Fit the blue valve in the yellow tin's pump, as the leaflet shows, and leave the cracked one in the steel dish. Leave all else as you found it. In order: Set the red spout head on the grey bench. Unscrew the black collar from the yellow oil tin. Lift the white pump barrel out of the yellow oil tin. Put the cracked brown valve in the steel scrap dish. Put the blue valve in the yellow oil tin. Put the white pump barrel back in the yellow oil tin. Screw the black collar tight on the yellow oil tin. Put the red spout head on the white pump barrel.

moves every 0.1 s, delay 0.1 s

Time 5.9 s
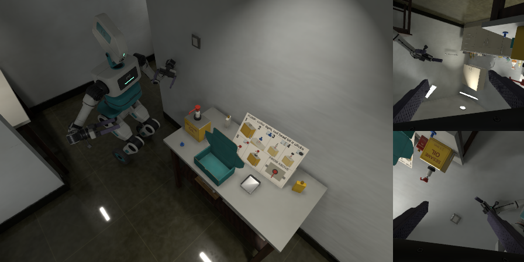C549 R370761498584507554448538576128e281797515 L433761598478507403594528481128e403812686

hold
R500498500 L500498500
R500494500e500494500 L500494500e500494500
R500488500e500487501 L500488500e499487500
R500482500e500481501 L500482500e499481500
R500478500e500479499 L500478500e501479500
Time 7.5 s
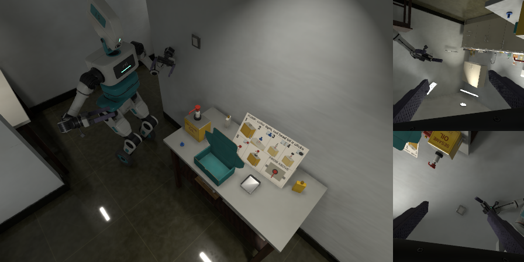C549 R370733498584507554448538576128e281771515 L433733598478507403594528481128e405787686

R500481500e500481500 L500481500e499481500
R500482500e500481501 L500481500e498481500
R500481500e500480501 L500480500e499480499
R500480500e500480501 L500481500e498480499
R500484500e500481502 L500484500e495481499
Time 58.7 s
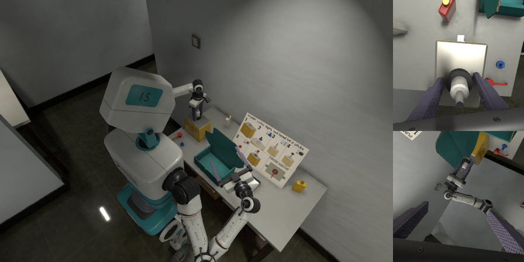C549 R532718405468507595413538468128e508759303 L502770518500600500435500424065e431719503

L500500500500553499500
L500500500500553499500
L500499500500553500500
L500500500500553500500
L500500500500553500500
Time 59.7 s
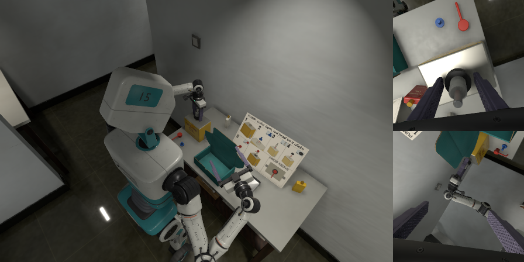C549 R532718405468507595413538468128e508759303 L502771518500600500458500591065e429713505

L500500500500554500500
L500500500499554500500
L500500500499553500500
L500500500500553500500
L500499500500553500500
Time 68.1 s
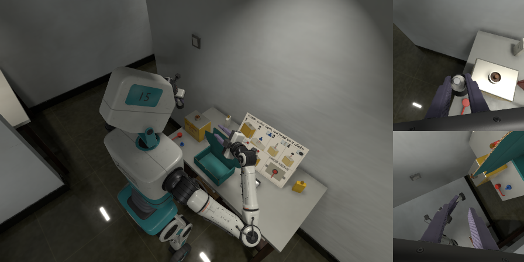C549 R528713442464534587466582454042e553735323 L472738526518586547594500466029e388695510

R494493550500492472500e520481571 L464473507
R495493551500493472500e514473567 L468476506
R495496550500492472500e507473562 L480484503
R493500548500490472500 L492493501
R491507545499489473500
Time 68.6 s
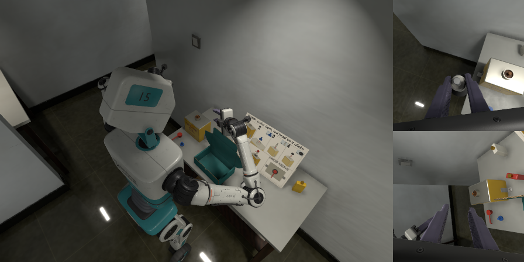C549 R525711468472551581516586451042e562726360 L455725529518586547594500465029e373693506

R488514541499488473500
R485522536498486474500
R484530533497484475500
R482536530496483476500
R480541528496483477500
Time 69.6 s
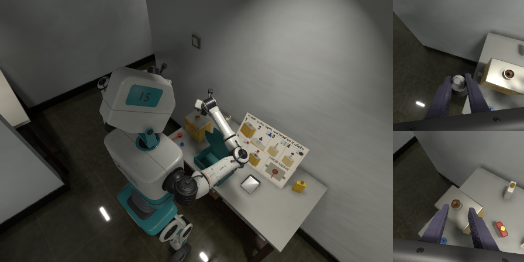C549 R508743504491579560595525482042e547714400 L455725529517587547594500466029e374693506

R487529518497488484500
R492518511498492490500 L500500500
R496507504
R499501501500499499500
Re498504501
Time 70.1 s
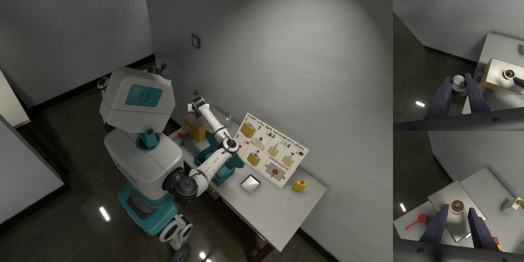C549 R503756512499584554600500501042e538712410 L455725529517587547594500466029e374693506

hold
hold
R500501500500500500488
R500508505
R500515510
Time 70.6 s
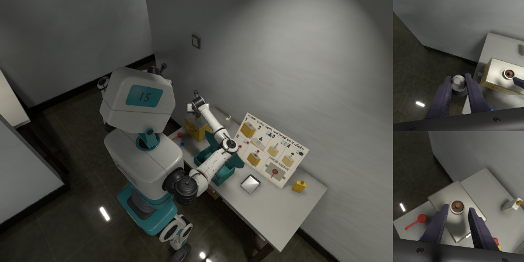C549 R502756512500584554600500501042e537713410 L455725529517587547594500466029e374693506

R499519513
R498520514
R499518513
R500514510
R500508505
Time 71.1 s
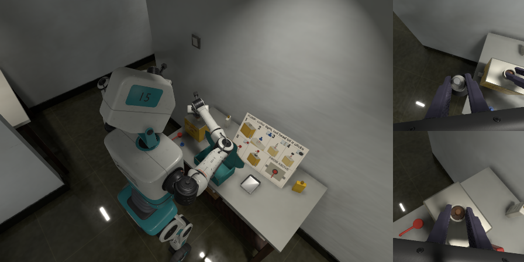C549 R502765519499584554600500501030e532716414 L455725529517587547594500466029e374693506

hold
hold
R501500500500501500470
hold
hold
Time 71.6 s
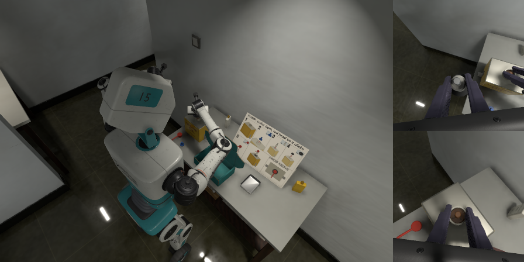C549 R502767520500584554600500501030e530717414 L455725529517587547594500466029e374693506

hold
hold
hold
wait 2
R500490500
R500481500
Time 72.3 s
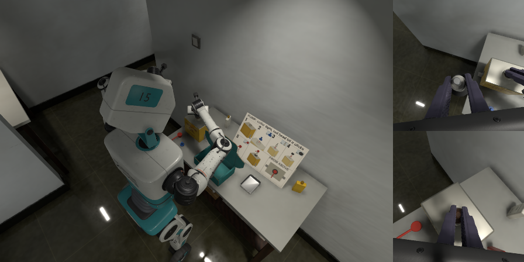C549 R502767520500584554600500500011e530717414 L455725529517587547594500466029e374693506

R500477500
R501478499
R504480497
R511484495501500500500
R524490489501501500500
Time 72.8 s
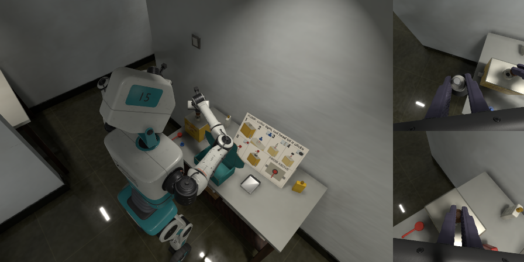C549 R504755520500584555600500500011e532711415 L455725529517587547594500466029e374693506

R536495483502503500500e526505479
R543498479502503500500e529508474
R546500478502503500500
R548500477502504500500
R547500476502504499500
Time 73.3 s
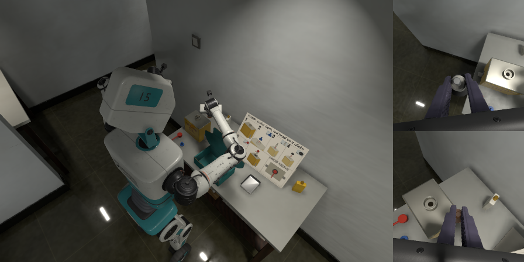C549 R525753509503581558600499495011e545713403 L455725529517587547594500466029e373693506

R545500473502503499500
R543500471502503500500
R540500468502504500500
R538500466503504499500
R536499463503504499500e515507456
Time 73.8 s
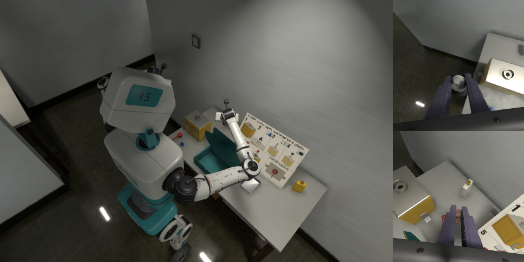C549 R548753493508579561599499488011e558715382 L455725529517587547594500466029e373693506

R534499460502503500500
R532500459502503500500
R532500458502504500500
R532500458502504500500
R532500458502503500500
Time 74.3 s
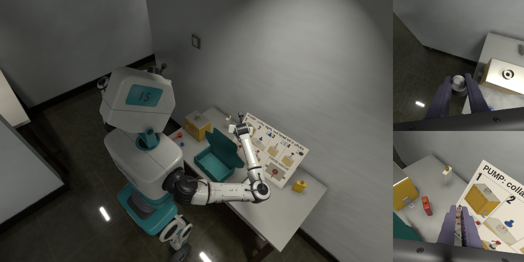C549 R566752471513575564598499481011e564717357 L455725529517587547594500466029e373693506

R532499458502503499500
R531501458502504499500
R528504460502504500500
R524508461502503500500
R518514462502503500500
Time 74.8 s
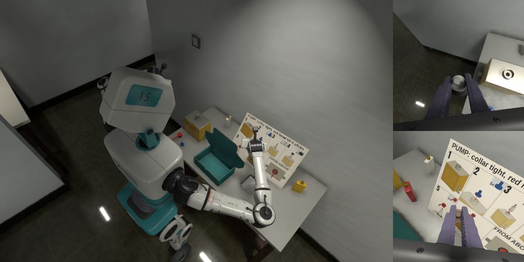C549 R582754448518572567597499475011e563714331 L455725529517587547594500466029e373693506

R513519463502504499500
R508526464502504499500
R503531466502503500500
R498536467503503500500
R495540468503504500500
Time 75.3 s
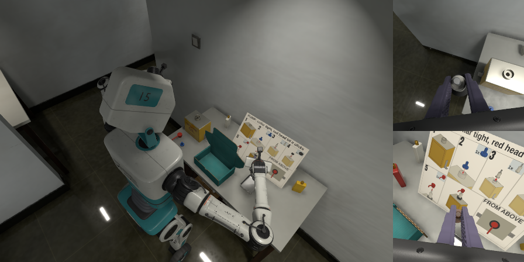C549 R587767428523569568595499469011e555710311 L455725529517587547594500466029e373693506

R494541469502504500500
R494539471502504499500
R495532476
R495524482501502500500
R498513489
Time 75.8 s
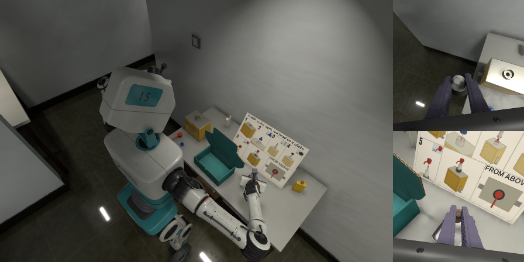C549 R584786413528566570593499463011e549706302 L455725529517587547594500466029e373693506

hold
R500500500
hold
R500501500
R500509500
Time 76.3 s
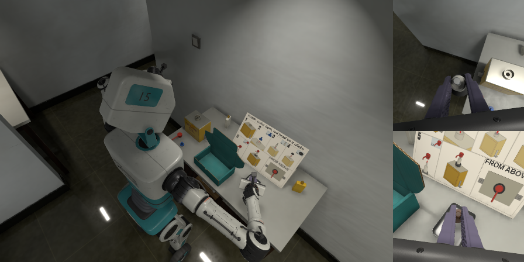C549 R583789411529566570593500462011e549706302 L455725529517587547594500466029e373693506

R499518499
R499521499
R499521500
R500519500500500500500
R500516499
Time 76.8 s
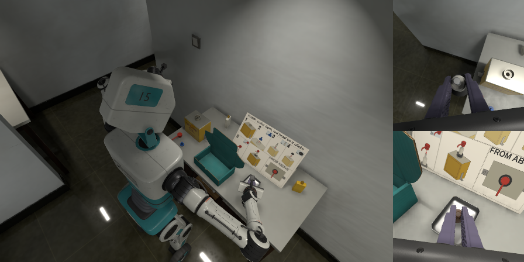C549 R583798411529566570593500462011e550710304 L455725529517587547594500466029e373693506

R500512498
R499510499
R501507500500500500521
R501504500
R500501500
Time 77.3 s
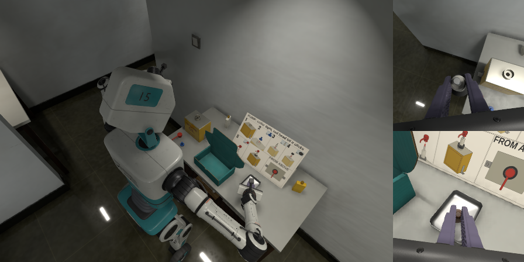C549 R583804411528566570593500462011e549716304 L455725529517587547594500466029e373693506

hold
hold
hold
hold
hold
R498489496
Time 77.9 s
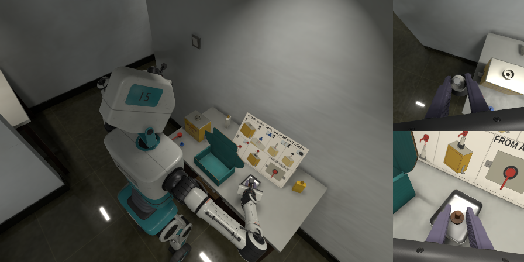C549 R583804411528566570593500462032e549716304 L455725529517587547594500466029e373693506

R496478493500500500510
R488475494500499500500
R479477498499498500500
R466481504498496500500
R455485510497495500500
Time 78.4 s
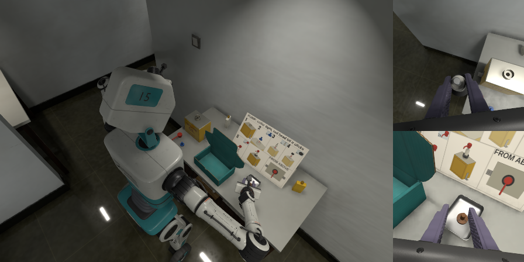C549 R576793409527567569593499464042e548707301 L455725529517587547594500466029e373693506

R451488513497494500500e499504500
R451489515497494501500e499515501
R452491517497494501500e496531501
R453493520497494501500e495544506
R455496524497494501500
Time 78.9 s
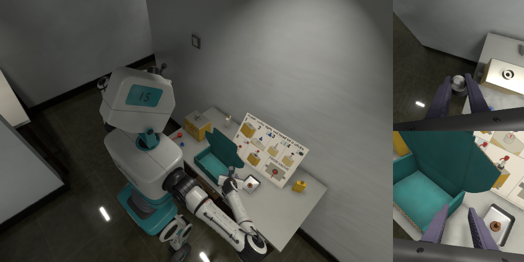C549 R550787417519571568597498474042e547712301 L455725529517587547594500466029e374693506

R456497528497494500500
R456500529497494500500
R457500531497494501500e495552543
R457501531497494501500e494546549
R457501531497494500500
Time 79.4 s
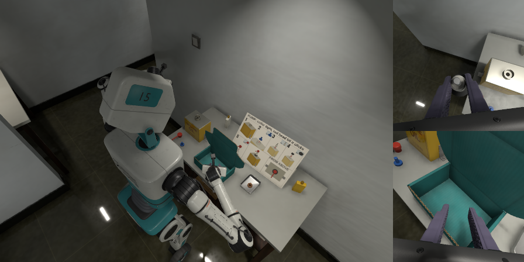C549 R526786433511575565599498485042e544743316 L455725529517587547594500466029e374693506

R457501530497494500500
R458501531497494501500
R459503532497494501500e492517557
R461503533497494501500e497506558
R463504535497494501500e502495559
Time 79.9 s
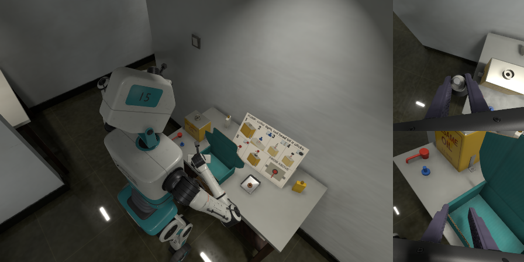C549 R503787451504578562600498497042e539760346 L455725529517587547594500466029e374693506

R464506536497494501500e499490557
R466508538497494501500e494489553
R468509539497494501500e491488550
R470509540497494501500e489486547
R471510539497495501500e488484544
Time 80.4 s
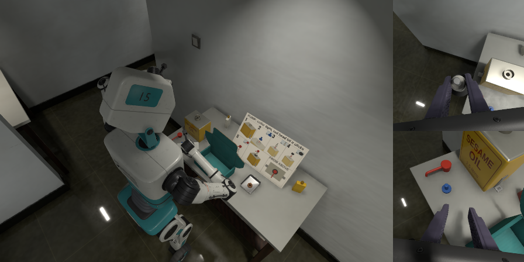C549 R485791471497582557600498508042e537756377 L455725529517587547594500466029e374693506

R476508532498496501500
R482506524499496501500e490490524
R490503514e496493513
hold
hold
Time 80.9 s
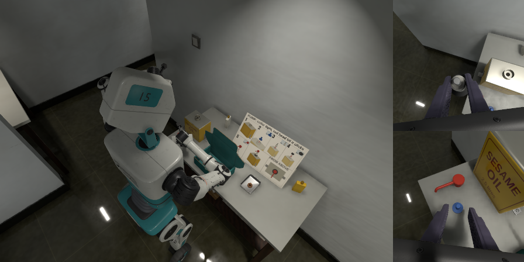C549 R475795485493584554599499514042e531749394 L455725529517587547594500466029e374693506

hold
hold
R500508505
R499516510
R498520512e495498506
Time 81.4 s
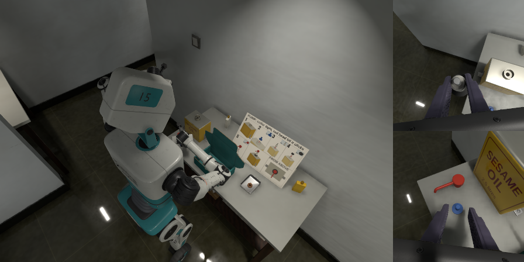C549 R475797486493584554599500514042e531750394 L455725529517587547594500466029e374693506

R498519512e497494509
R499517511e496496507
R499514509
R499508505
hold
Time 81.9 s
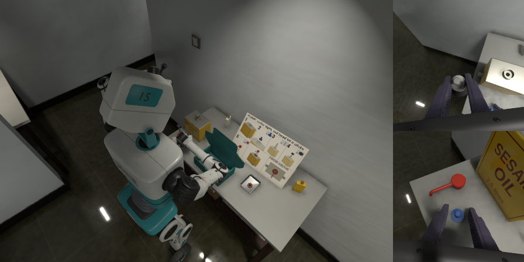C549 R474806492493584554599500514042e528749398 L455725529517587547594500466029e373693506

hold
R500500500500500500460
R500500500500500500460
R500500500500500500460
hold
R500500500500500500464
hold
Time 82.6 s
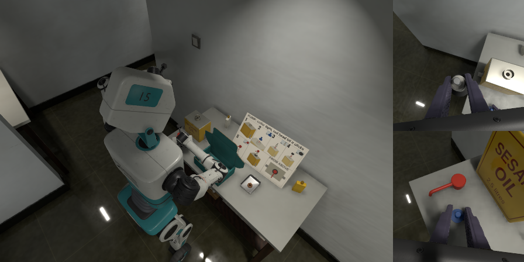C549 R474806492493584554599500514015e527749398 L455725529517587547594500466029e373693506

hold
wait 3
R500491500
R500482500
R501478501
R501477501
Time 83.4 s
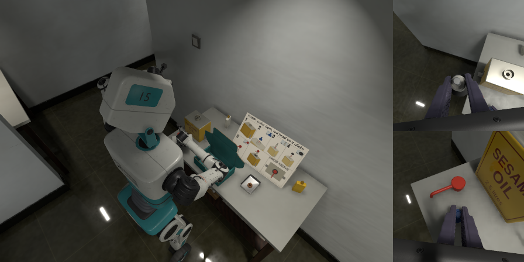C549 R474802492493584554599500514011e528747399 L455725529517587547594500466029e373693506

R504473504500501500500
R506469507e503488508
R510462511500502500500e503485510
R512457513499503500500e503480513
R513454513499503500500e503477514
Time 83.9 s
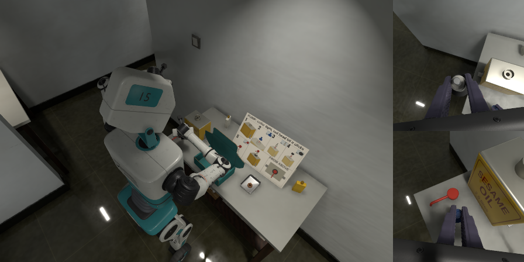C549 R477786495494584555599500512011e531741402 L455725529517587547594500466029e373693506

R514455514500503500500
R515457516500503500500
R516461518500503500500
R521471522501503500500
R526482526501503500500e496487508
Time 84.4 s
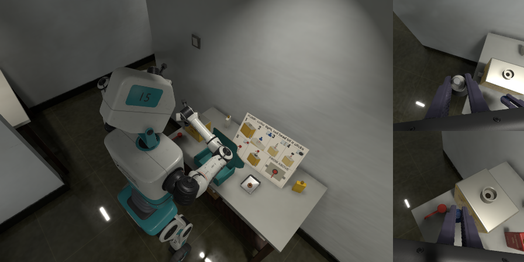C549 R485763503496584554600500506011e532727410 L455725529517587547594500466029e374693506

R529491530501503500500
R530497531501503499500
R525499526
R518499518501502500500
R509500509
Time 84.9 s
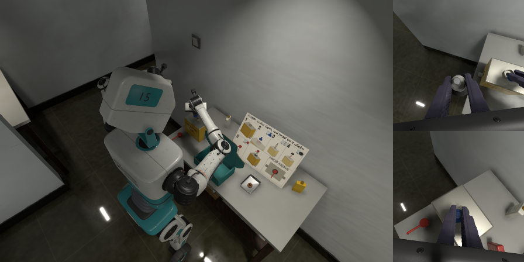C549 R500758518499584554600500502011e529720414 L455725529517587547594500466029e374693506

hold
hold
hold
hold
R500503500
R500505500
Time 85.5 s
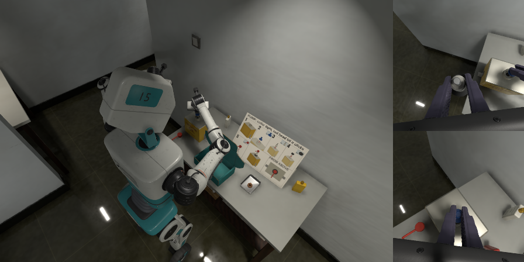C549 R502758520500584555600500501011e528719415 L455725529517587547594500466029e373693506

R501506500
R501505500
R500505500
R500506499
R500506499
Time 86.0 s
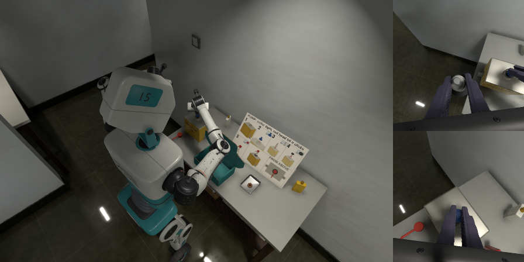C549 R502760520500584555600500501011e528720415 L455725529517587547594500466029e373693506

R500506500
R500505500
R500505500
R500506500
R500506500
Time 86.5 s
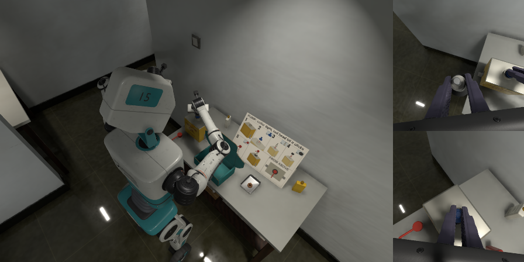C549 R502763520500584555600500501011e529722414 L455725529517587547594500466029e373693506

R500506500
R500506500
R500506500
R500505500
R500503500
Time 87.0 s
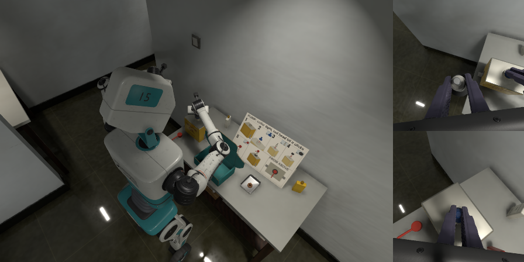C549 R502767520500584555600500501011e528723414 L455725529517587547594500466029e373693506

hold
hold
R500502500499500500531
hold
L500500500
hold
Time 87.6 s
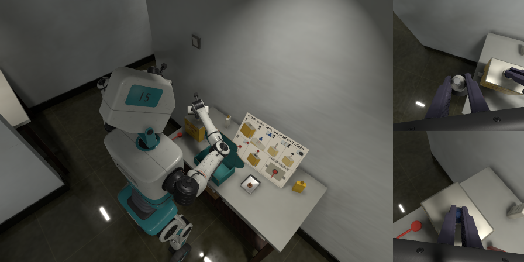C549 R502767520500584554600500501011e528723414 L455725529517586547594500466029e373693506

hold
R501502500500500500500
R500496499e500503499
R500485495
R501475488 L504501499500501500500
